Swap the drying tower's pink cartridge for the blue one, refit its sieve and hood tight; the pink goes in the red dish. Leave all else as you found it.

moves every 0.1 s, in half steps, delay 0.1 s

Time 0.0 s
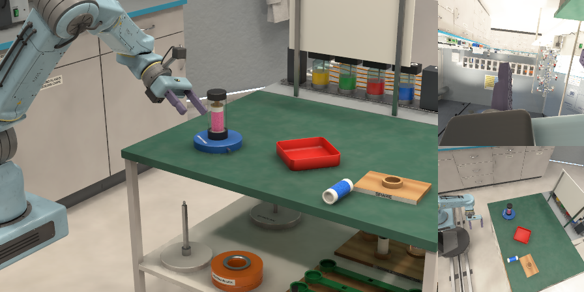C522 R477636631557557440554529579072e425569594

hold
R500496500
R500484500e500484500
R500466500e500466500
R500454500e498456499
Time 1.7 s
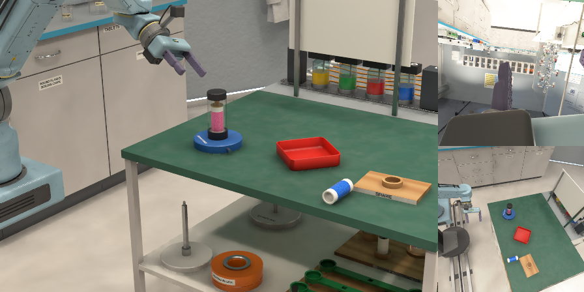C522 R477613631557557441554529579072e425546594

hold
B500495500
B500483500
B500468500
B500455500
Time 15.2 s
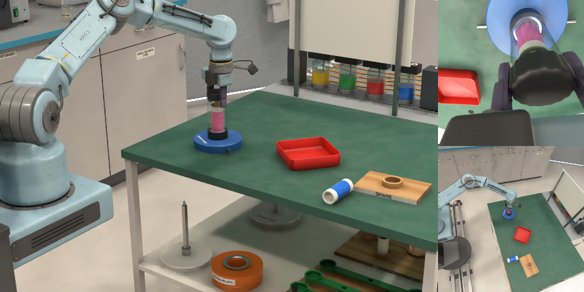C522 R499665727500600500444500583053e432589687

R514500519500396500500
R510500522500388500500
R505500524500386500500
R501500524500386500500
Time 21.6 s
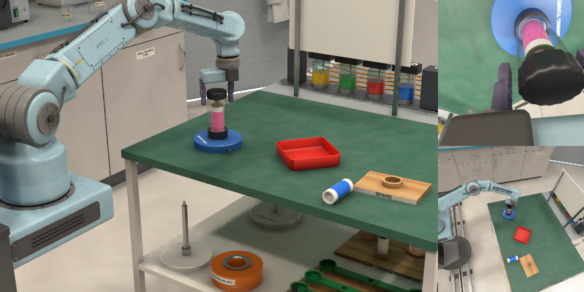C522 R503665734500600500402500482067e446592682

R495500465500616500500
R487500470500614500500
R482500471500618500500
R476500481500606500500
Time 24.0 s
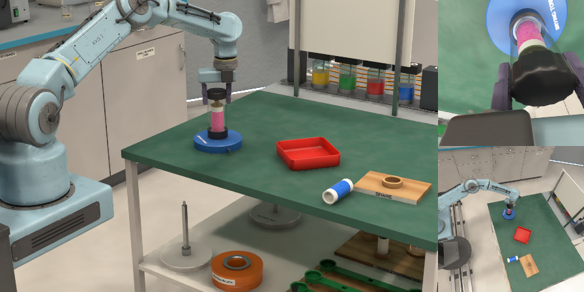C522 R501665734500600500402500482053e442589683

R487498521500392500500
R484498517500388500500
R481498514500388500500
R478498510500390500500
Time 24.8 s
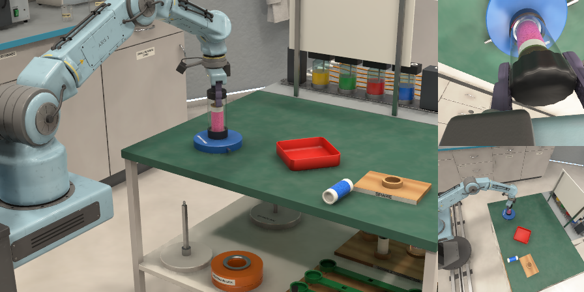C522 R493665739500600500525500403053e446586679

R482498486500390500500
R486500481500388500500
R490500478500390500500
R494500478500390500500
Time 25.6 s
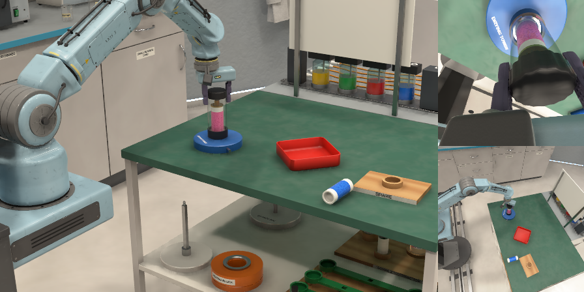C522 R488665730500600500594500533053e453575668

R518500484498392499500
R521498487498394499500
R524498490498396499500e538516473
R524496495498396499500e546524469
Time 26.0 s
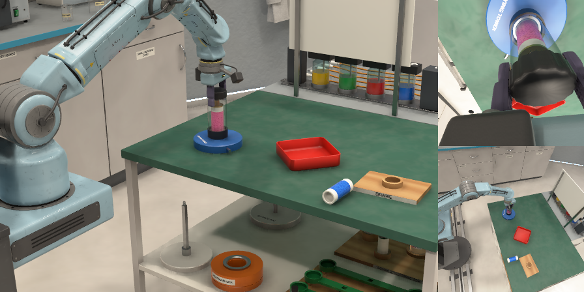C522 R492664726500600500541500591053e460575662

R524494499500402500500e538526477
R521494502500412500500e528524486
R516492504500436500500e518518493
R509492504500462500500
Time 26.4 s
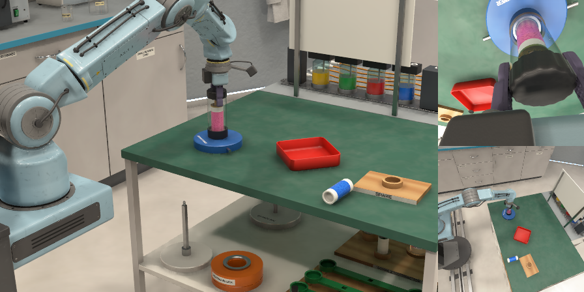C522 R496664726500600500473500596053e468580657

R504492502500484500500
hold
hold
R500492500500500500514
hold
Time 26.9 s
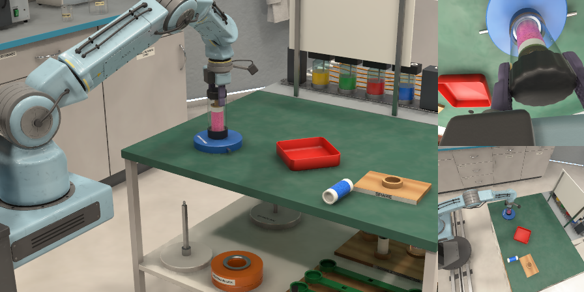C522 R497664727500600500462500592053e470582656

hold
hold
R498504499500504500500
R498504495500508500500
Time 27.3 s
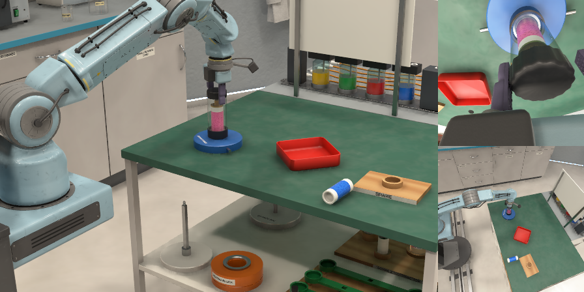C522 R497663727500600500462500592068e470581656

R495502491500524500500
R490500487500552500500
R481500490500576500500
R475502498500588500500e466472518
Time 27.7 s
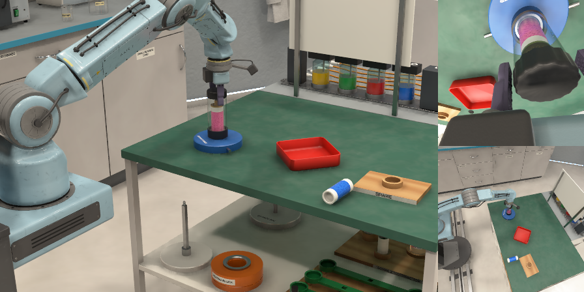C522 R496663725500600500482500598068e469579655

R472500503500594500500
R474500511500598500500
R477500514500600500500
R478500521500604500500
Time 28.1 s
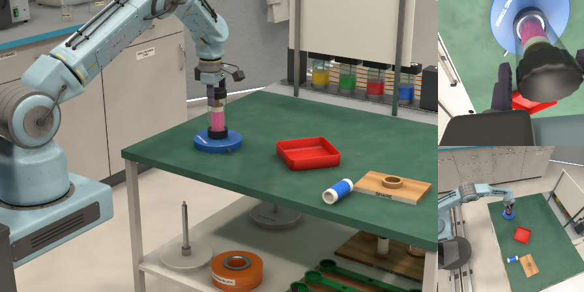C522 R490664725500600500550500587068e462574659

R480500526500608500500
R487500529500610500500
R493500532500614500500
R499500534500618500500
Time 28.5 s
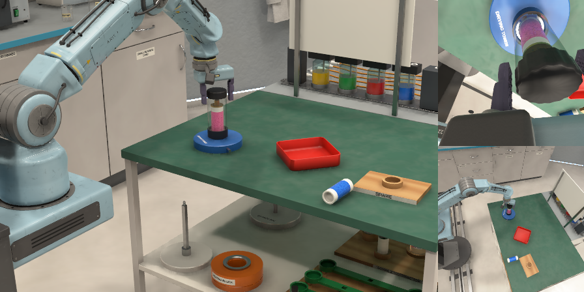C522 R487664731500600500597500525068e455574666

R506502533500616500500
R513502531500618500500
R521500526500614500500
R526502522500616500500
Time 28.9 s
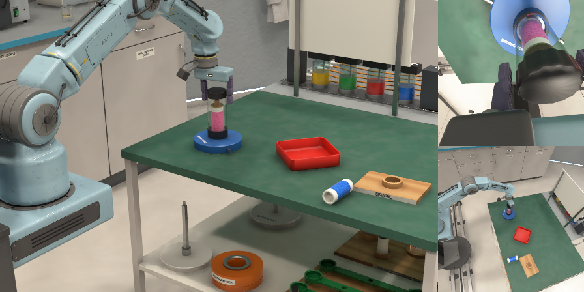C522 R488664738500600500581500441068e449580674

R529502514500616500500
R532500507500616500500
R534500501500618500500
R535502495500616500500
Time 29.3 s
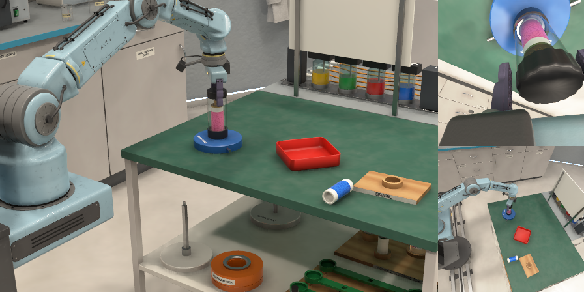C522 R494664741500600500506500400068e447588679

R531502487502614501500
R526502479502614501500
R524500475501614498500
R516500472500612500500
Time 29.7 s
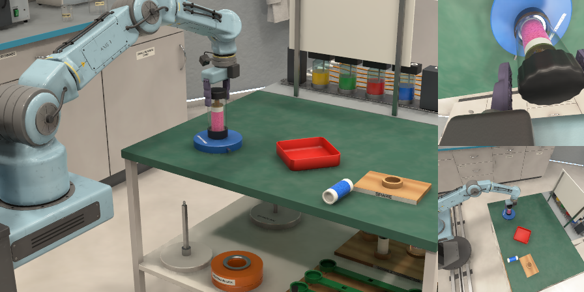C522 R501664738500600500427500432068e448592680

R510500467500614500500
R504500465500616500500
R494500467500618500500
R489500469500616500500
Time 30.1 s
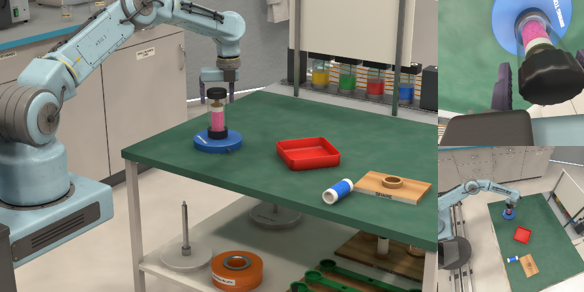C522 R503664731500600500401500510068e444588681

R482500471500616500500
R477500477500610500500
R475500487500596500500
R479500498500570500500
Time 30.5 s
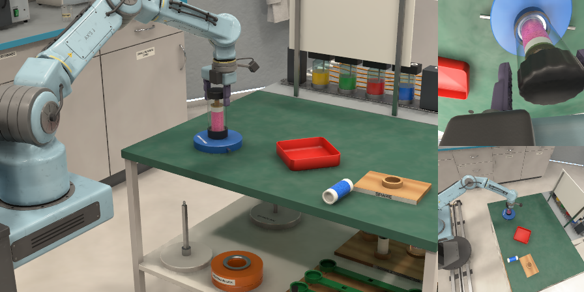C522 R500664725500600500443500582068e435585684

R485502504500540500500e471516516
R492502508500516500460e481518514
R498500506500504500460
R499500502500500500460
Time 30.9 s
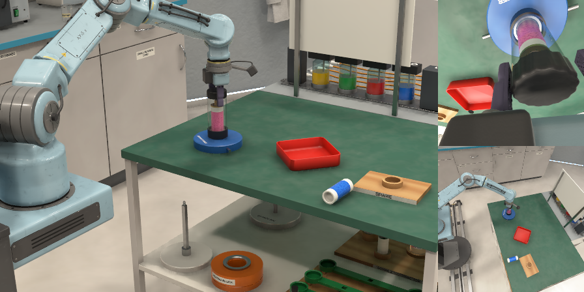C522 R497664726500600500475500597065e430588687

R499500502500500500460
R500500500500500500490
R500500500500500500490
R502500501500492500490
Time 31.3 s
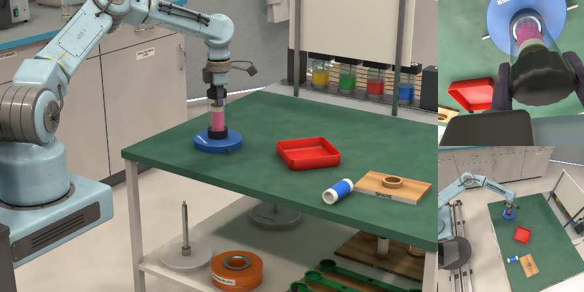C522 R497664726500600500476500597053e429588688

R506500502500478500500
R509500504500454500500
R514500508500426500500
R516500513500404500500
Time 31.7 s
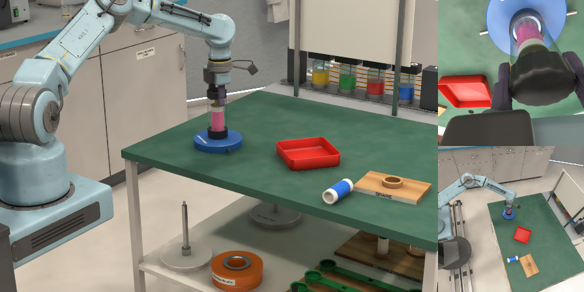C522 R498664726500600500459500591053e432587687

R516500518500394500500
R513500521500392500500
R508500523501388498500
R502500525501392498500
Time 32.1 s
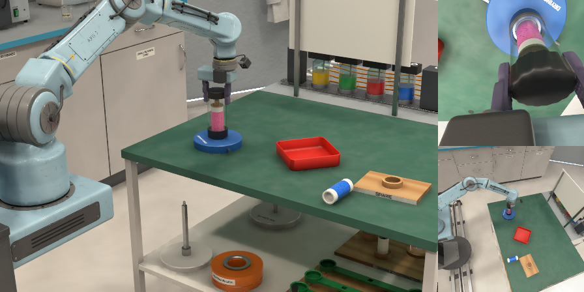C522 R501664730499600500407500537053e440588683

R498500525501390498500
R492500523501388498500
R489500521500388500500
R483500519500388500500
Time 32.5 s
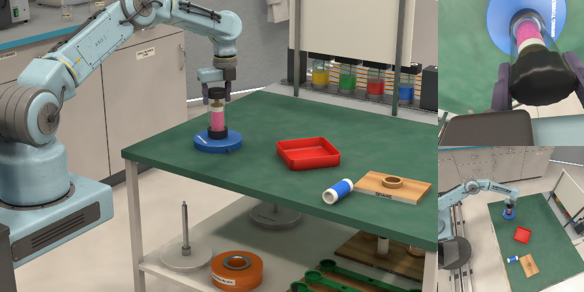C522 R501664735500600500409500458053e445589681

R481500514500392500500
R478500510500388500500
R478500506500392500500
R476500501500390500500
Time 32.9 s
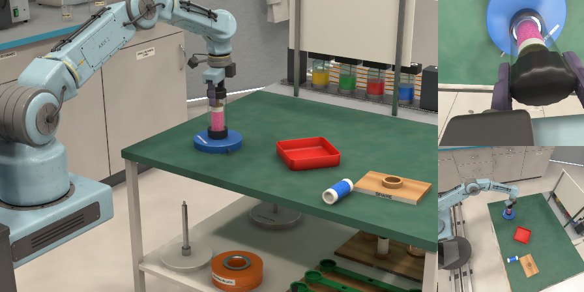C522 R497664739500600500470500405053e446588680

R478500495500390500500
R480500491500390500500
R482500486500390500500
R486500483500390500500
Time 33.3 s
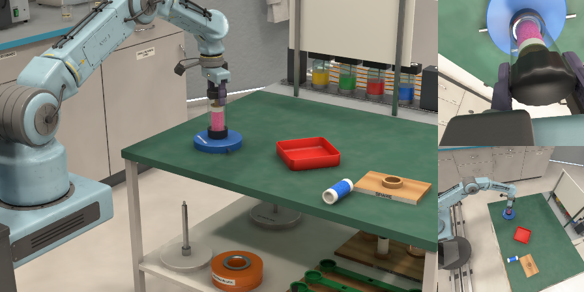C522 R491664738500600500551500414053e447583677

R489500480500390500500
R494500478500388500500
R499500476500390500500
R503500477500392500500
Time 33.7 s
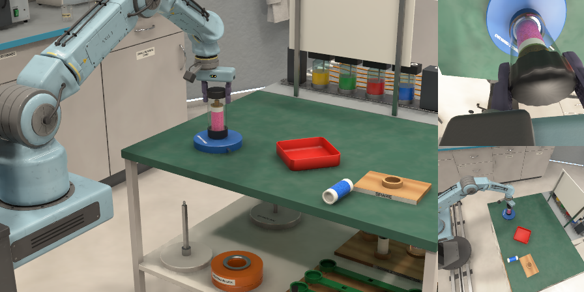C522 R488664734500600500598500480053e451577671

R509500478498390499500
R513500479498388499500
R518500484498392499500
R521500487498394499500
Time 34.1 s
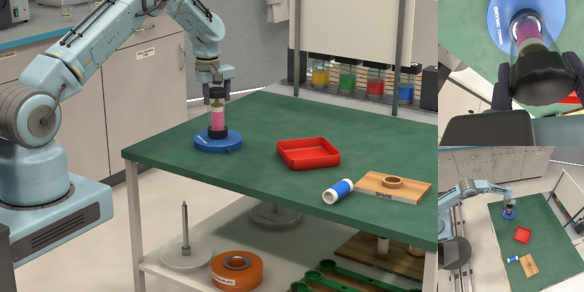C522 R489664729500600500582500557053e457574664

R522500490498394499500e552522465
R524498495498396499500e558532460
R524496499500402500500e547534470
R521494502500408500500e539534480
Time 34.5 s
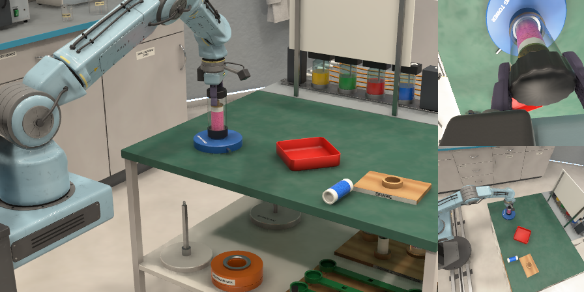C522 R493664726500600500517500599053e467578657

R516494503500430500500e526526489
R513500501500456500500e516518494
R506500502499478502500e505510498
hold
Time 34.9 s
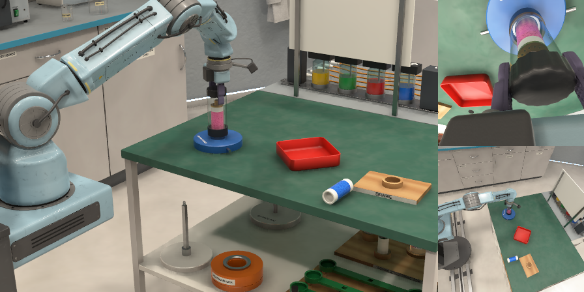C522 R497663727500600500465500594053e473584654

R498498499500500500500
hold
hold
R500492500
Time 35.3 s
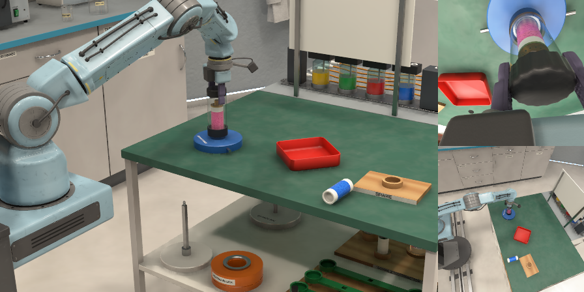C522 R497663727500600500462500592053e473584654

R500482500500502500500
R498462499500508500500
R496442498500516500500
R494420499500528500500
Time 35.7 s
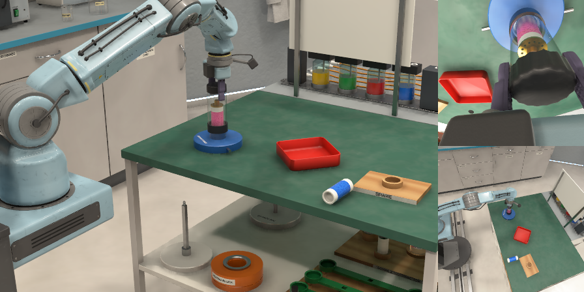C522 R497659726500600500464500593053e472581653

R489408500500536500500
R476412505500542500500
R462424512500544500500e470462500
R445450522500544500500
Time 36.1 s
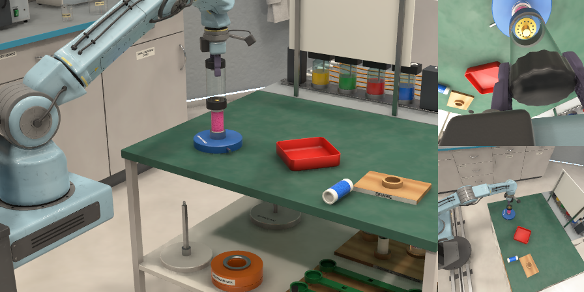C522 R494641727500600500489500599053e466571652

R432476532500544500500
R423504537500546500500
R426526536500548500500
R437544532500550500500
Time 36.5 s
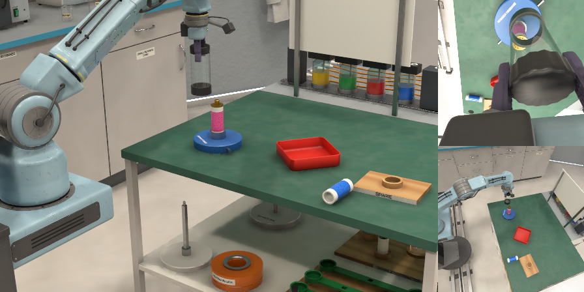C522 R481635733500600500523500597053e459567656

R444558528500550500500
R449564528502552501500
R454566526500554500500
R457568525500554500500
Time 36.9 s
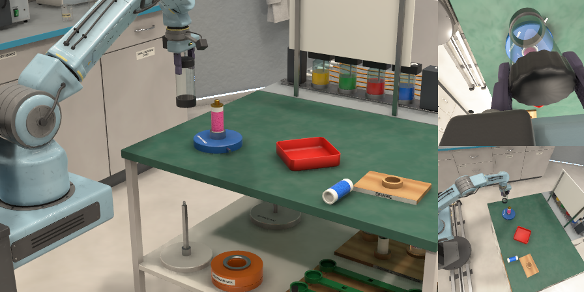C522 R468646740500600500557500582053e454570663

R462572523500550500500
R472570519500542500500
R484566513501534498500e499536523
R492554508501524498500
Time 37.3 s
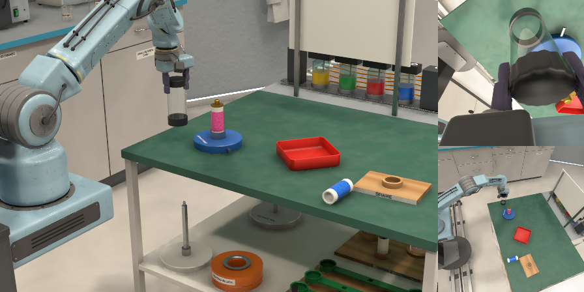C522 R460662744500600500583501556053e451577671

R497542503500516500500
R499524502
R499512502500502500500
hold
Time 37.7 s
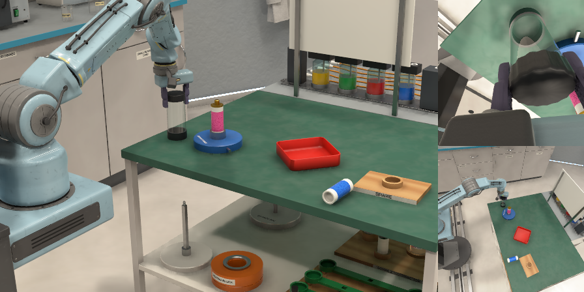C522 R459671745500600500590500544053e451582674

R500500500
hold
hold
R500500500500500500518
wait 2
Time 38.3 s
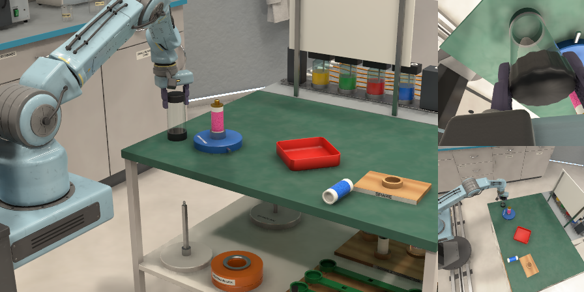C522 R459671746500600500590500544054e451582674

hold
hold
hold
R498500499
R496500498
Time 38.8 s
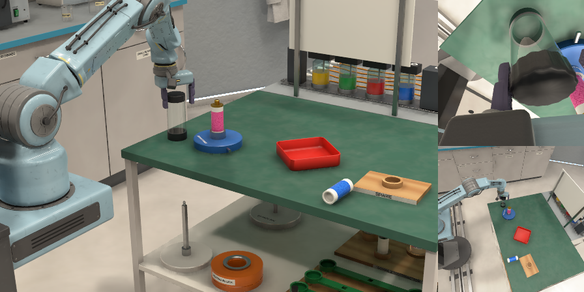C522 R459671746500600500590500544072e451582674

R494492498
R493478497
R493462495500502500500
R498450495503504499500
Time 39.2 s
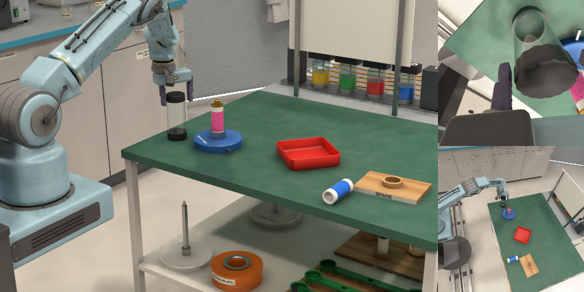C522 R457668745500600500590500544072e450580673

R506450496505510498472
R513458495508518497500
R523472492511526494500
R533484490515534491500
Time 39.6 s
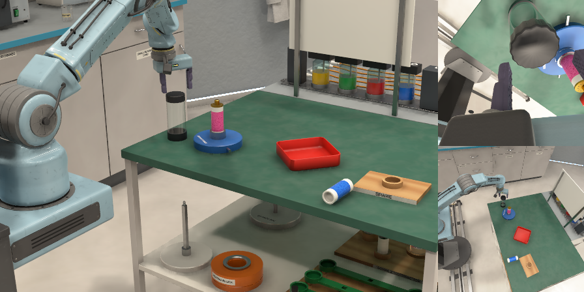C522 R459659744503600504594496534059e449573669

R539490486519540491500
R541490485520542493500
R544492484522542494500
R544496484524542495500
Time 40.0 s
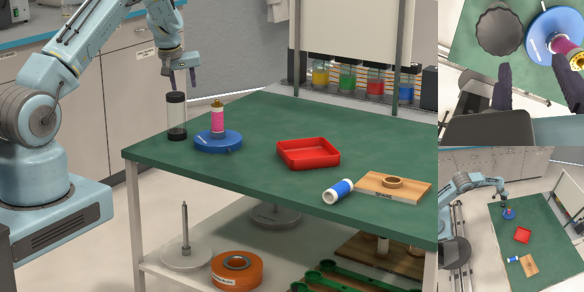C522 R468656741512598516599488504044e449566664

R543500481523540497500
R544504479525540498500
R544510478526542500500
R544512478528540501500
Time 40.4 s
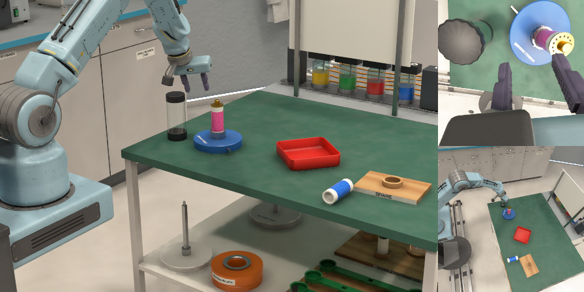C522 R477657737521593529595488471044e448561660

R542512477526536500500
R536510476523532501500
R528506481519526502500
R518504488514516504500
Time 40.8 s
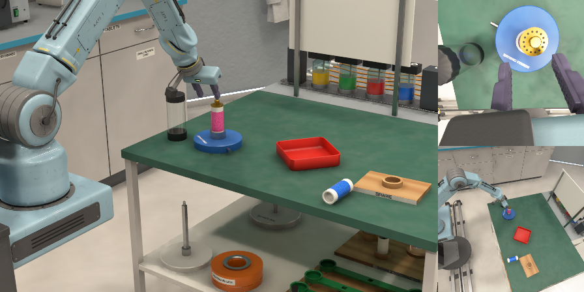C522 R485659732529587539584496446044e445558659

R511504494508508501500
R506502496
hold
hold
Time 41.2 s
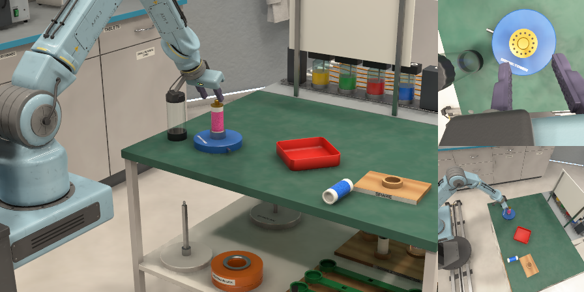C522 R487660730530586542581500442044e444557659

hold
R505504504
R511508509
R518514514
R523516516
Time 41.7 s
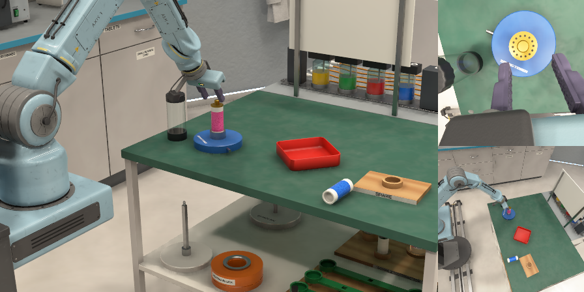C522 R489660731530586542581500441044e445559660

R522516516
R518514510
R509508504
R506502501
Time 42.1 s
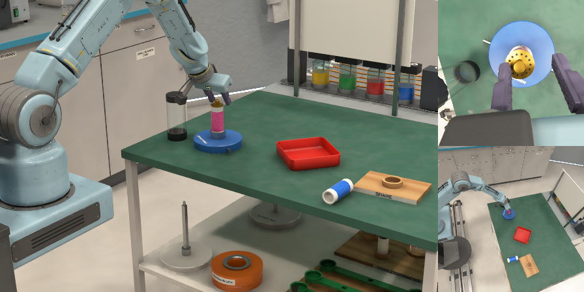C522 R493664734530586542581500442044e449563661

hold
hold
R500500500500500500460
R500500500500500500460
